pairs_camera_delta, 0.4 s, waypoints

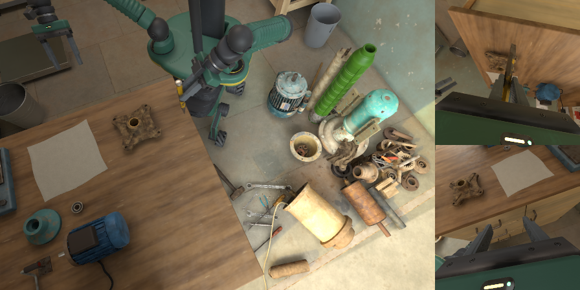R -567 -309 934, 18 85 49, -96 26 -11, 72. L -117 -171 825, -69 47 54, 34 88 -34, 18. Base. Camera 1687, 0 -37 -93

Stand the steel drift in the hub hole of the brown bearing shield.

R: position x=-1 y=+0 z=+0 rotation rx=+0.0 ry=+0.1 rz=-0.1 | L: position x=-155 y=+15 z=-43 rotation rx=-0.3 ry=-0.5 rz=+0.0 grip=-18 | base forward=+0 left=+0 turn_left=+0.0
